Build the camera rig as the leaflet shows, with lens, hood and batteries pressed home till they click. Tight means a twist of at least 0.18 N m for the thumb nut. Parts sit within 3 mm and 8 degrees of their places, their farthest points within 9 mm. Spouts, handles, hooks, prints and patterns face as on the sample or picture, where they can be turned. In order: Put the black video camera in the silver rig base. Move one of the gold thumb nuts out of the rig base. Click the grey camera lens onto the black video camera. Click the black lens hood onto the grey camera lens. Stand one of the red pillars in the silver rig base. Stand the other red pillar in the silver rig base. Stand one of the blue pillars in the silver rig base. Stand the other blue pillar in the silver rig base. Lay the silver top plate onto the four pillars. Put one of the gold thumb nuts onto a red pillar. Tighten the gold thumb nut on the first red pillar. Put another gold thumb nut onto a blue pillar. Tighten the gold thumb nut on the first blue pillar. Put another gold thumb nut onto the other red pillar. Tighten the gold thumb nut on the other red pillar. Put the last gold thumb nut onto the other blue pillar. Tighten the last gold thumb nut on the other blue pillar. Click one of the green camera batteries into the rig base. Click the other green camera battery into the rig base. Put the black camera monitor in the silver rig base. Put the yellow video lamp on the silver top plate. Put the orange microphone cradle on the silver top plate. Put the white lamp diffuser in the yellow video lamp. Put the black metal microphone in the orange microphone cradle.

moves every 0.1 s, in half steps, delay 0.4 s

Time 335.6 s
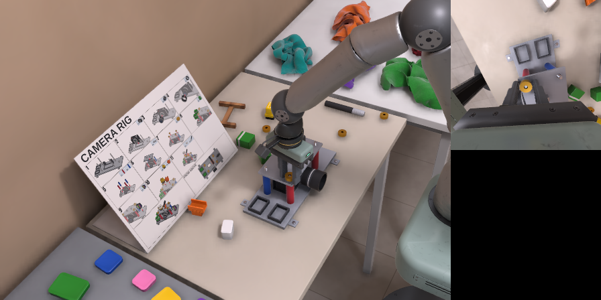C543 R516743480500600500427500569033e576622453

R499484502
R499468512
R490464543
R481472578500500500509
R480478596
R484482597500498500500
R491492593500484500500
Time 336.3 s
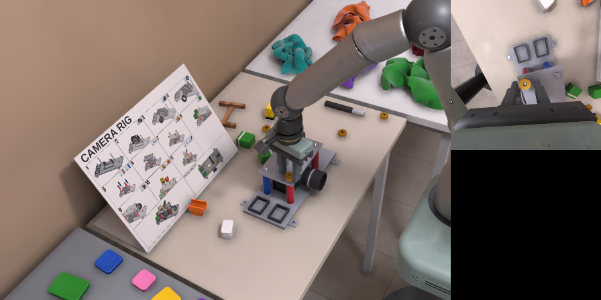C543 R515738482500600500428500569033e578621454

R497500586500468500500e472516534
R505506582500458500500
R508512583502452501500
R510516584502450501500
R508520579500450500500
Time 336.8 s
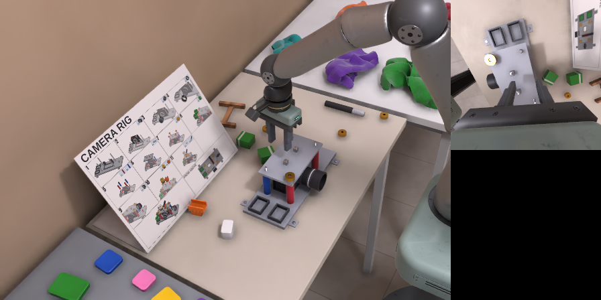C543 R511734507500600499422500563042e570625463

R500526575500450500500
R495530573500450500500
R487536571500450500500
R480542567500450500500
R474546564502450501500
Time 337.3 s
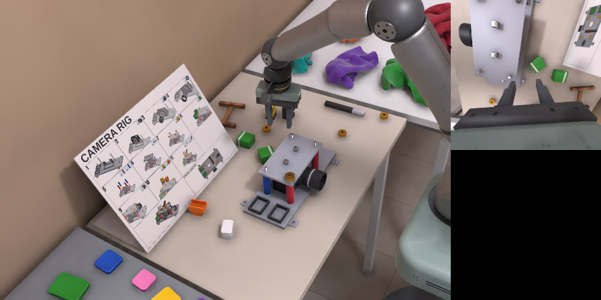C543 R512738530500600500402500521042e565631477

R472548559501452502500
R474548551499458502500
R481548540500466500500
R488540522502480501500
R494528507
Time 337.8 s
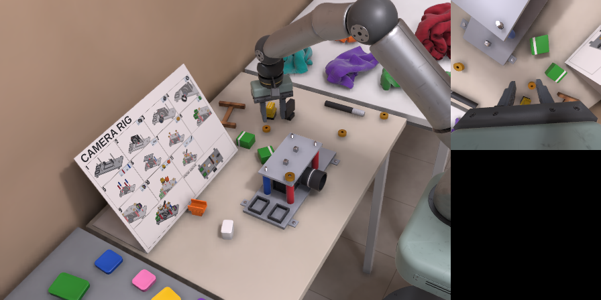C543 R507749548500600500404500474042e558644493

R499514502
hold
hold
hold
hold
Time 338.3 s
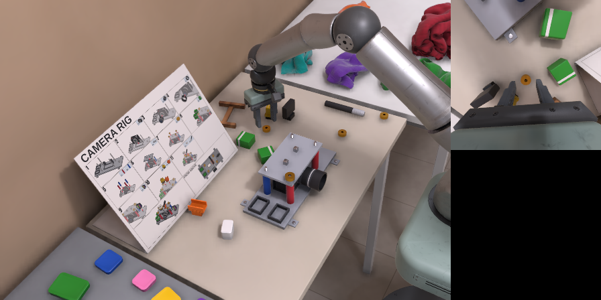C543 R503760556500600500411500454042e555652500

R500516500
R500530500
R500530500
R500522500
R500514500
R500508500
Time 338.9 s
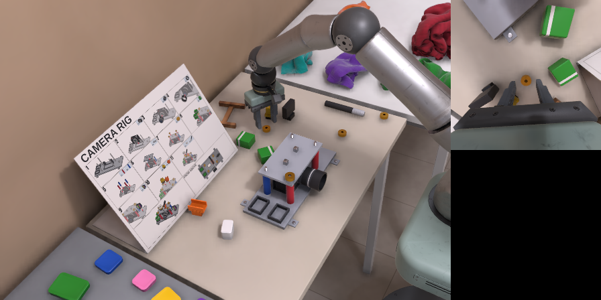C543 R503762556500600500411500454042e554653501

hold
hold
R500500500500500500473
hold
hold
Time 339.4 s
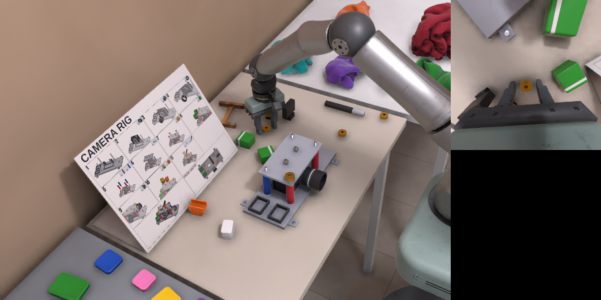C543 R503767556500600500411500454042e553655501

hold
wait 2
R499482498
R498460493500506500500
R498444470500532500500
R496438445498558499500
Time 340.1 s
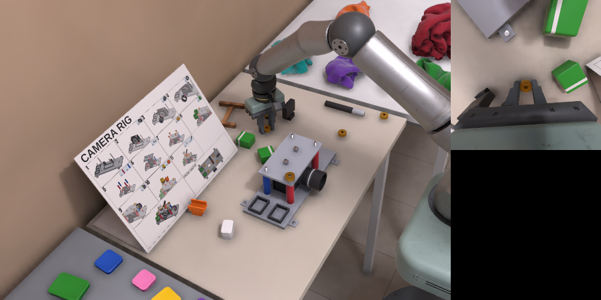C543 R503767556500600500411500454024e553655501

R495432428498574499500
R494432422501582498500
R495436418501584498500
R495444414500584500500
R498464410500584500500
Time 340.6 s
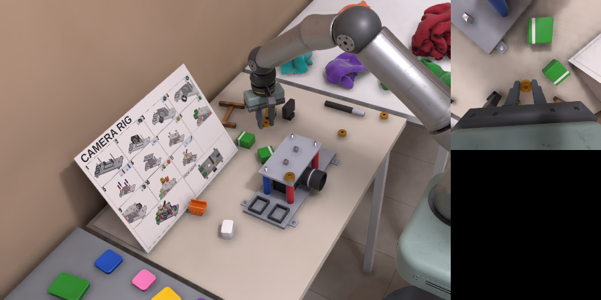C543 R503754547500600500401500484024e555645490

R499482404500584500500
R500492409500584500500
R500492417500584500500
R498490423498584499500
R495486426498584499500
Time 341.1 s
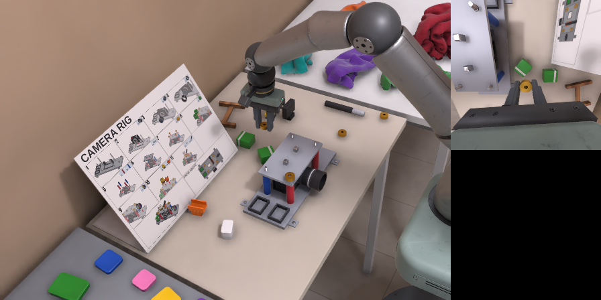C543 R502740523500600500420500560024e559634468

R495484428501582498500
R494482432501576498500
R494488447500562500500
R495496464500548500500
R498510479500528500500
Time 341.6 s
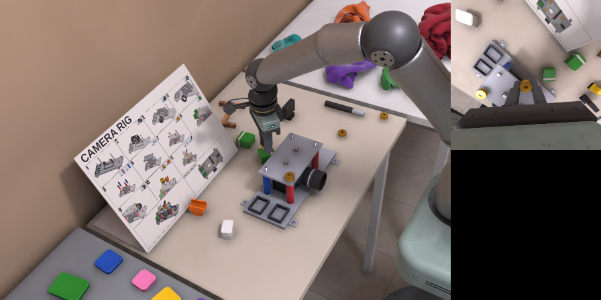C543 R502737501500600500487500599024e562631451

R499518489
R499514496
hold
hold
hold
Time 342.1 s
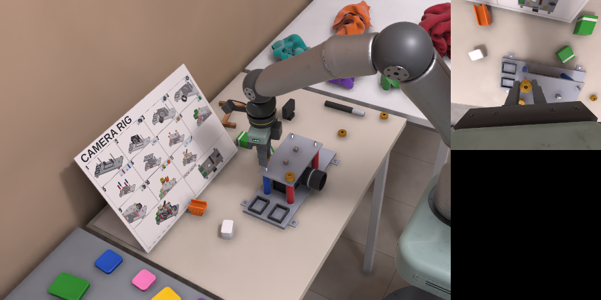C543 R501736490500600500532500595024e563631443

hold
R500508500
R500514500
R500516500
R501512498
R501512498
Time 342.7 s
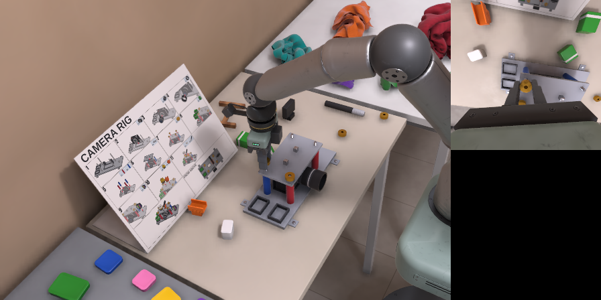C543 R501738489500600500531500595024e562631443

R500514500
hold
R500504500
R500502500500500500490
hold
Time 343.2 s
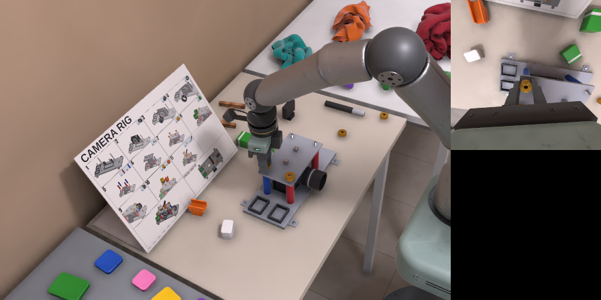C543 R501742489500600500531500595024e560633443

hold
hold
hold
R500502500500500500510
hold
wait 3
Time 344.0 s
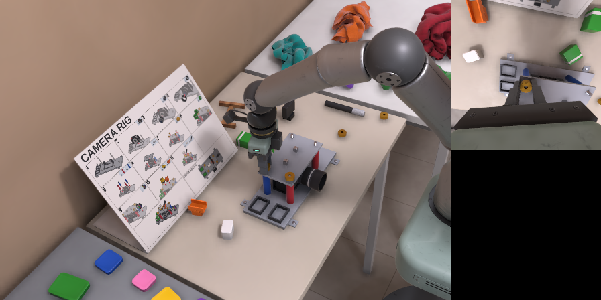C543 R501742489500600500531500595033e560633444

hold
R500500500500468500500
R500500500500434500500
R500500500500414500500
R500500500500402500500
R500500500500396500500
R500500500500392500500
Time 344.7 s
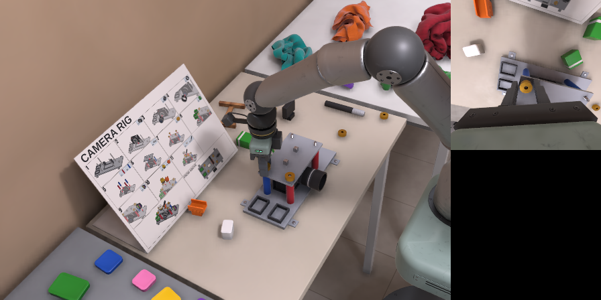C543 R501743489500600500507500600033e561632446

R500498500500394500500
R500500500500394500500
R500500500498394499500
R500500500498394499500
R500500500500394500500
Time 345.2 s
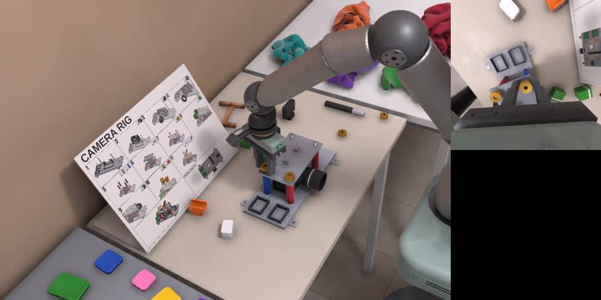C543 R501742489500600501421500561033e564629454

R500500500500394500500
R500500500500394500500
R500500500500394500500e507498519
R500500500500394500500
R500500500500394500500
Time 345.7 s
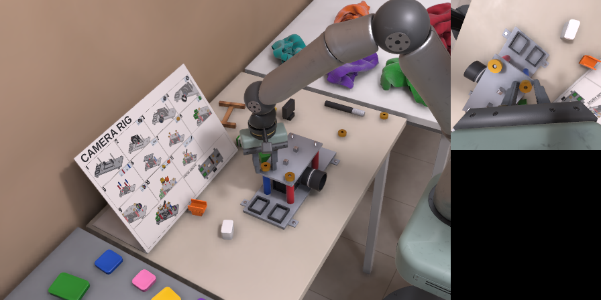C543 R501743489500600500407500464033e566628462

R502500501500394500500
R502500501500394500500
R500500500500394500500
R500500500500394500500
R500500500500394500500
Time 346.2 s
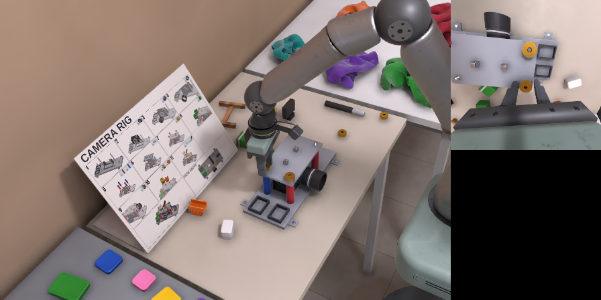C543 R501742489500600500482500402033e569627469

R500500500500394500500
R500500500500394500500
R500500500500394500500
R498500499500394500500
R500500500500396500500
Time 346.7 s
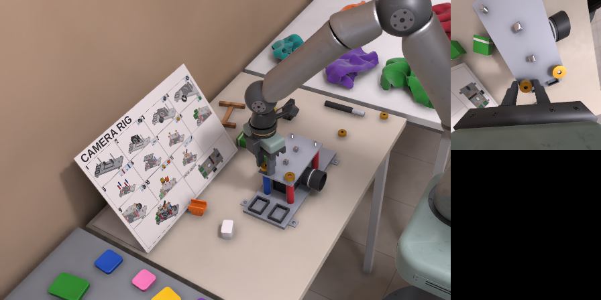C543 R501742489500600500574500433033e571628476

R500500500500396500500
R500500500500394500500
R500500500500394500500
R500500500500396500500e506508524
R500500500500408500500
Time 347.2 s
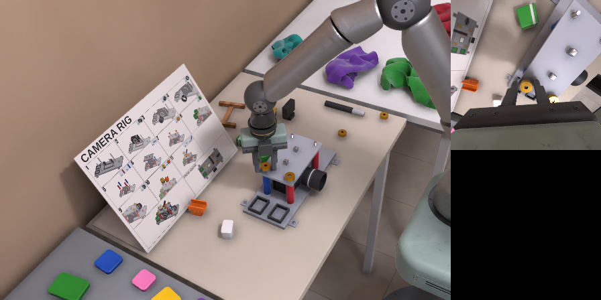C543 R501742489500600500596500528033e573629484

R500500500500424500467
R500500500500456500500
hold
hold
hold
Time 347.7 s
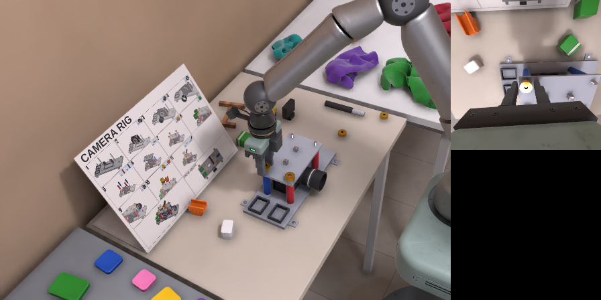C543 R501742489500600500537500593033e574631491

hold
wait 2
R500500500500532500500
R500500500500566500500
R500500500500588500500
R500500500500600500500
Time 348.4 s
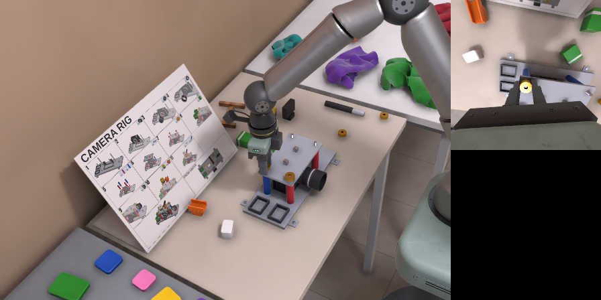C543 R501742489500600500532500595023e574631491

R500500500500606500500
R500500500500608500500
R500500500500608500500
R500500500500606500500
R501500498500608500500
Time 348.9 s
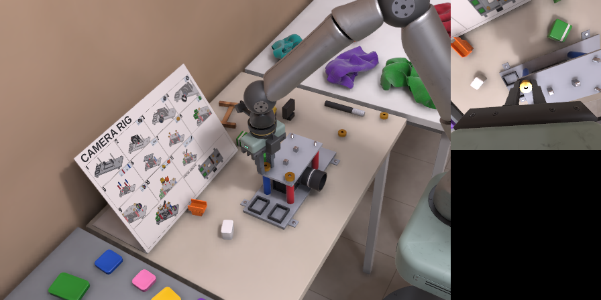C543 R501742489500600500587500549023e573629484

R498500499500608500500
R498500499500608500500
R498500499500606500500
R498500499500606500500
R498500499502608501500
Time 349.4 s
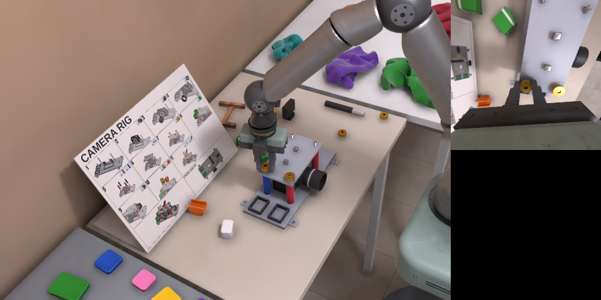C543 R501742489500600500587500450023e571628477

R498500499500608500500
R498500499500606500500
R498500499502608501500
R498500499500608500500
R498500499500608500500
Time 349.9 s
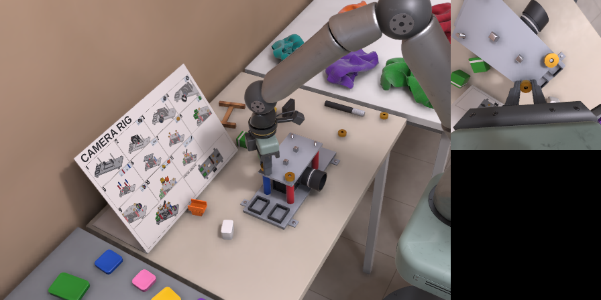C543 R501742489500600500502500400023e569627470

R498500501502606501500e489502466
R498500501500606500500
R499500502500608500500
R499500502502608501500
R499500502502608501500
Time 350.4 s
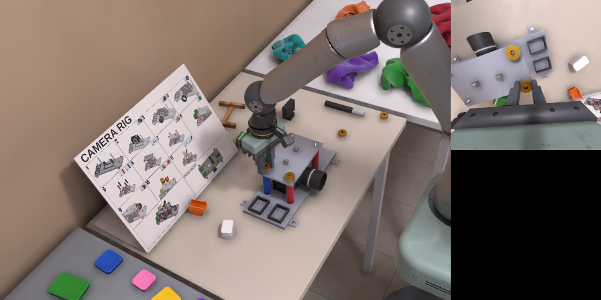C543 R501742489500600500415500447023e567628462

R499500502500606500500
R499500502500606500500
R500500500500608500500
R500500500501608498500
R500500500501608498500
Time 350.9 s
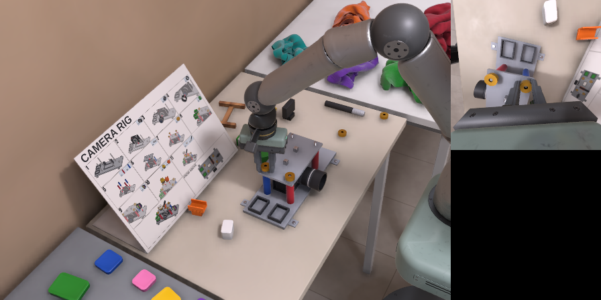C543 R501743489500600500411500545023e564629454

R500500500500604500500
R500500500500592500500
R500500500500576500510
R500500500500544500500
R500500500500514500500
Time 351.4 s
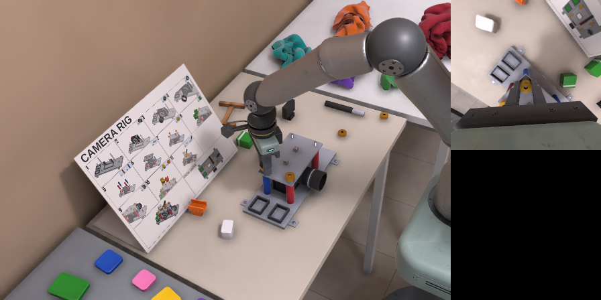C543 R501743489500600500493500600023e561632446

hold
hold
hold
R500500500500468500500
R500500500500434500500
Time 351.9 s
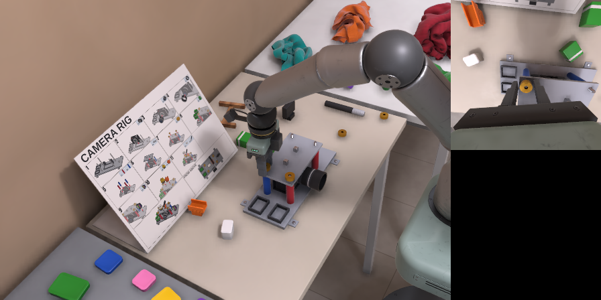C543 R501743489500600500538500593033e560633443

R502500501500414500500
R500500500500402500500
R500500500500394500500
R500500500500394500500
R500500500500394500500
R500500500500394500500
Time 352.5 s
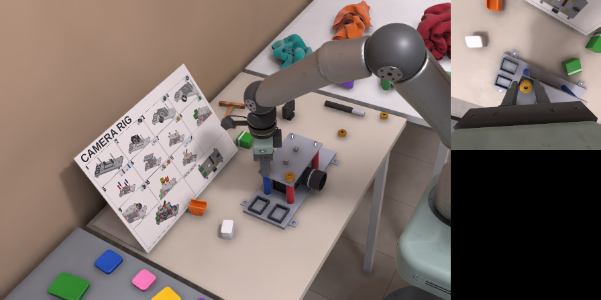C543 R501743489500600500487500599033e562631449

R500500500500394500500
R500500500500394500500
R500500500500394500500
R500500500500394500500
R500500500500394500500
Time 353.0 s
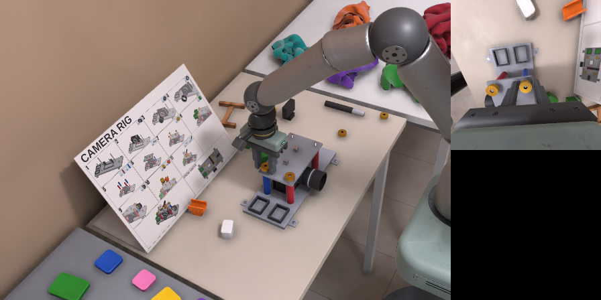C543 R501743489500600500409500541033e565629457

R500500500500394500500
R500500500500394500500
R502500501500394500500
R500500500500394500500
R500500500501394498500e504502518
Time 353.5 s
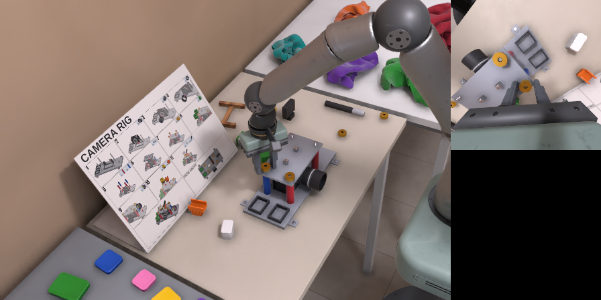C543 R501743489500600500418500443033e567627464

R500500500501394498500
R501500498500394500500
R500500500500394500500
R500502500500394500500
R500502500498394499500
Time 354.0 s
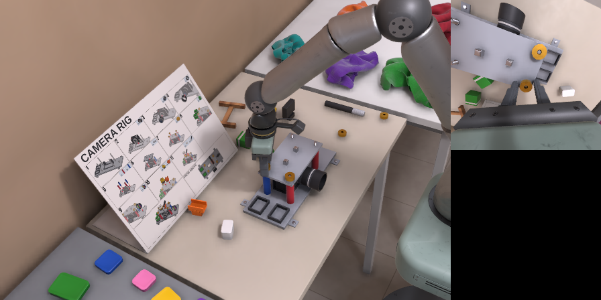C543 R501743489500600500505500400033e569627471

R500500500500394500500
R500498500500394500500
R500500500500394500500
R499500502500394500500
R500500500500394500500
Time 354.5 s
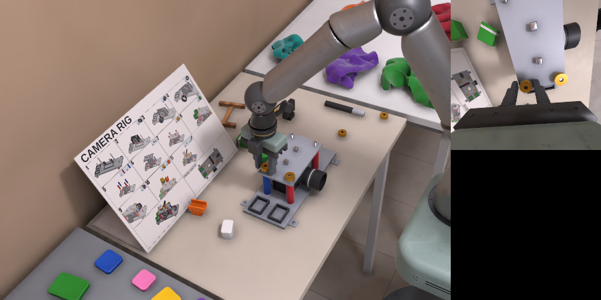C543 R501743489500600500588500452033e571628478

R500500500500394500500
R500500500500396500500
R500500500500408500500
R500500500500426500467
R500500500498458499500
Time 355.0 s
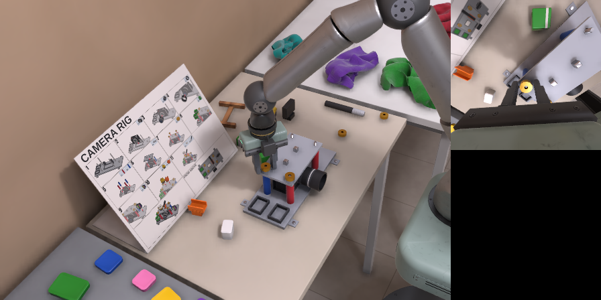C543 R501743489500600500587500550033e573630486

R500500500498486499500
hold
hold
hold
R500502500500532500500
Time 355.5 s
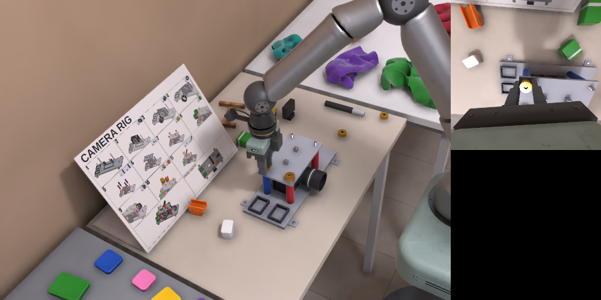C543 R501742489501600500538500592023e574631492

R500502500500566500500
R500502500500588500500
R500502500500600500500
R500502500500604500500
R500502500500606500500
R500502500502606501500
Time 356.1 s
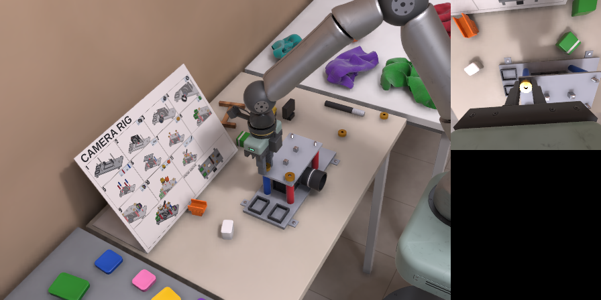C543 R501743489500600500566500575023e573630488

R500502500502606501500
R500502500500608500500
R500502500500606500500
R498502499500606500500
R498502499500606500500
